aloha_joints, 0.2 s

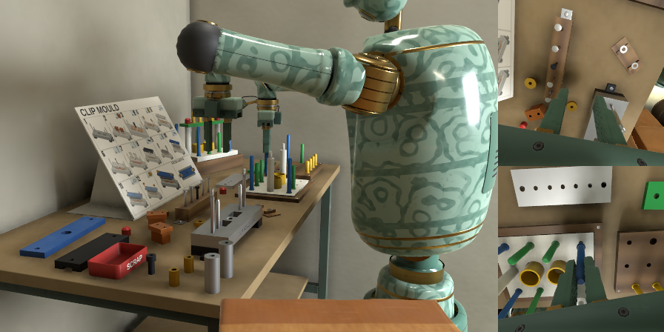R joints 92 43 -82 103 123 -115 78, 499 -198 931, 0 0 -100, 34 -94 0, 11. L joints 116 39 -101 111 132 -102 21, 461 157 991, 1 0 -100, -99 -17 -1, 34. Torso joints 277. Base. Camera -178 1209 1198, 45 -87 -20, -88 -47 1
[2.019, 0.686, -1.766, 1.937, 2.307, -1.777, 0.372, 0.31, 1.605, 0.744, -1.435, 1.801, 2.144, -2.006, 1.362, 0.10, 0.277, 0.000, 0.000, 0.000]

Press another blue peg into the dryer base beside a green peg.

[2.019, 0.686, -1.766, 1.936, 2.307, -1.777, 0.372, 0.31, 1.601, 0.745, -1.433, 1.803, 2.138, -2.001, 1.359, 0.00, 0.277, 0.000, 0.000, 0.000]
